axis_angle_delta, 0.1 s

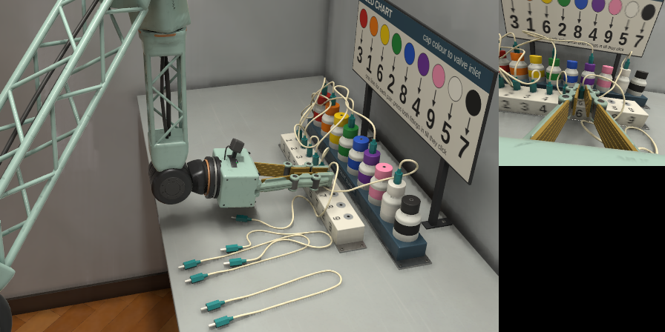R 447 -680 919, 0 -99 -15, -100 0 0, 14. Base. Camera -559 -277 1630, 82 -19 -54, -24 -97 -1

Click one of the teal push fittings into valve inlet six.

position: 0.0 0.0 -0.1; gripper: 2.6
base: 0.0 0.0 0.0
